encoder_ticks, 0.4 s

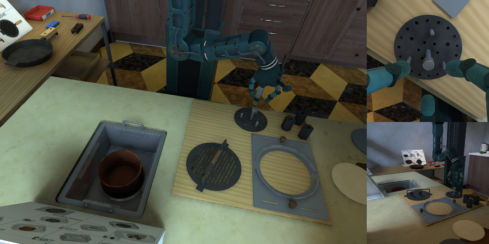R joints -87 -5 118 12 -75 162, 73 329 884, 1 0 -100, 29 -96 1, 49, tips 0 -33 153, 28 16 152, -28 16 152. Torso joints 755. Base. Camera 813 238 1465, -65 -18 -73, -32 95 5
1054,1995,3386,2188,1194,3886,49,0,-33,153,28,16,152,-28,16,152,755,0,0,2048

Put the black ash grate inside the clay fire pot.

1059,1990,3371,2198,1215,3874,46,0,-30,153,26,15,152,-26,15,152,755,0,0,2048
